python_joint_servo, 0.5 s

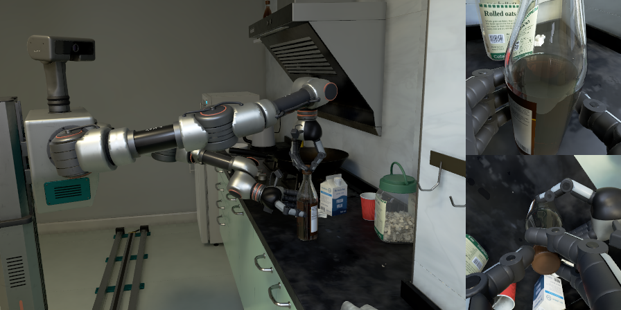R joints 98 26 -79 32 -98 104 58, 730 -330 238, 0 1 -100, -61 79 1, 20, tips 0 -17 143, 23 -7 140, 0 20 147, -23 17 147. L joints 78 -19 -96 33 -138 6 -45, 732 -319 94, 64 -72 -26, -75 -66 0, 59, tips 0 38 145, 23 -37 146, 0 -39 146, -23 -37 146. Torso joints 620. Base. Camera 31 -1404 546, 38 90 -20, 92 -39 -3
right.servo_j([1.719, 0.455, -1.385, 0.561, -1.707, 1.815, 1.019])
right.gripper.move(0.020)
right.move_thumb(0.000, -0.017, 0.143)
right.move_index(0.023, -0.007, 0.140)
right.move_middle(0.000, 0.020, 0.147)
right.move_ring(-0.023, 0.017, 0.147)
left.servo_j([1.356, -0.331, -1.674, 0.571, -2.414, 0.101, -0.793])
left.gripper.move(0.059)
left.move_thumb(0.000, 0.038, 0.145)
left.move_index(0.023, -0.037, 0.146)
left.move_middle(0.000, -0.039, 0.146)
left.move_ring(-0.023, -0.037, 0.146)
torso.move(0.620)
base.move(0.000, 0.000, 0.000)

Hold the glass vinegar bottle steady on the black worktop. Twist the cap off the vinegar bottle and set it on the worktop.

right.servo_j([1.733, 0.415, -1.409, 0.469, -1.702, 1.806, -0.136])
right.gripper.move(0.006)
right.move_thumb(0.000, 0.007, 0.131)
right.move_index(0.023, -0.008, 0.139)
right.move_middle(0.000, 0.001, 0.140)
right.move_ring(-0.023, -0.001, 0.139)
left.servo_j([1.356, -0.331, -1.676, 0.570, -2.415, 0.098, -0.794])
left.gripper.move(0.044)
left.move_thumb(0.000, 0.005, 0.134)
left.move_index(0.023, -0.018, 0.143)
left.move_middle(0.000, -0.021, 0.144)
left.move_ring(-0.023, -0.018, 0.143)
